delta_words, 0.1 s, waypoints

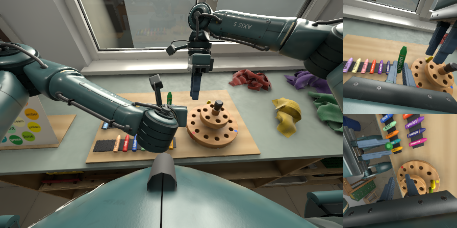R 76 280 333, -3 90 -44, 0 44 90, 29. L -8 308 299, 8 56 82, 100 0 -10, 14. Base. Head -3 49. Camera 467, 0 75 66, 100 0 0

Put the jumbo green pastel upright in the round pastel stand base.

R left 36 up 4 near 8 tipnear 4 cw 5 tipright 1 L right 38 up 8 away 4 tipaway 4 cw 1 tipright 1 close 6 B500500500 E498500
